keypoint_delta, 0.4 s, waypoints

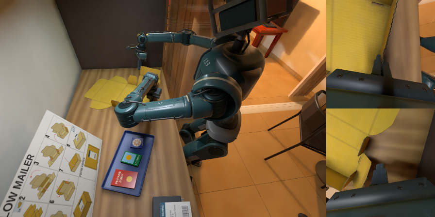R -135 646 977, -12 98 -15, -42 9 90, 0. L -31 700 702, 0 98 21, 96 6 -27, 3. Base. Camera 743, 4 74 67, 100 -6 0

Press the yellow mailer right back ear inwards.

R457491481510501473509506558 L498512501510500496501501498 B500500500
